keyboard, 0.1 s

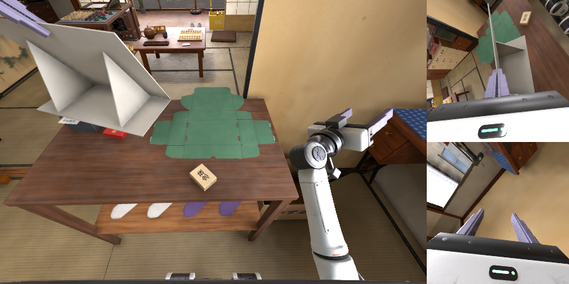R 436 317 372, 83 -4 55, -44 56 70, 80. L -379 125 435, 52 79 31, -26 50 -83, 3. Base. Head 0 50. Camera 1277, 0 77 64, 100 0 0

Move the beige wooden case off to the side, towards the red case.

R> a10 f5 w8 k2 q3 l2 L> a5 f4 w10 q4 x3
